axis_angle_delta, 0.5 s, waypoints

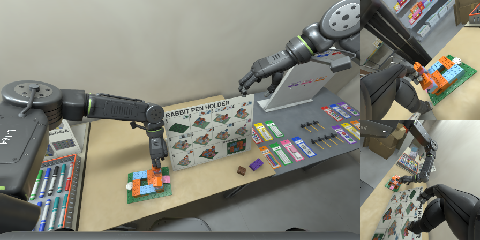R 448 -220 422, 0 0 -100, 6 100 0, 51, tips 13 8 105, 20 71 105, 6 71 105, -8 34 55, -18 33 50. L 379 95 134, 6 2 -100, 98 18 6, 50, tips 13 -8 104, 20 -70 104, 5 -71 105, -8 -34 56, -18 -33 49. Base. Head 0 52. Camera 127 -2 701, 62 0 -78, 0 -100 0

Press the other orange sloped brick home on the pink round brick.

right position: 0.1 0.0 0.0; gripper: 5.2; thumb: 0.0 0.0 0.0; index: 0.1 0.1 0.0; middle: 0.0 0.0 0.0; ring: 0.0 0.0 0.0; little: 0.1 0.0 -0.1
left position: 0.3 0.0 0.3; rotation: -0.11 -0.99 0.00 1.4; gripper: 5.2; thumb: 0.0 0.0 0.0; index: -0.1 -0.5 0.2; middle: 0.0 0.0 0.0; ring: 0.0 0.0 0.0; little: 0.0 0.0 0.0
head: 0.2 0.2
